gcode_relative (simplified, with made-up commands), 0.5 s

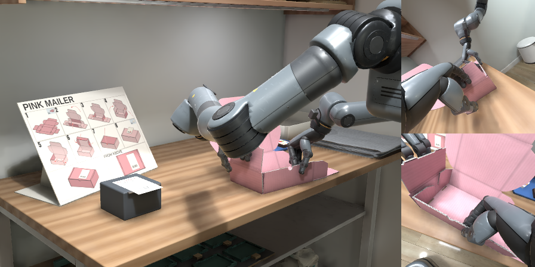R 484 13 847, -28 25 -92, 95 21 -23, 0, tips 17 32 122, 23 45 123, 6 46 123, -13 47 120. L 500 221 894, 7 -35 -94, -17 92 -35, 48, tips 17 -15 124, 26 -79 125, 6 -78 124, -15 -79 121. Base. Camera -636 923 1292, 87 -44 -23, -45 -89 1

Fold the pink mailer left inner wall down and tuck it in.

T2 G91 G1 X63.3 Y62.3 Z8.6 A1.8 B1.3 C13.6 S48.3
T2 M100 (middle) 0.0 -1.1 0.9
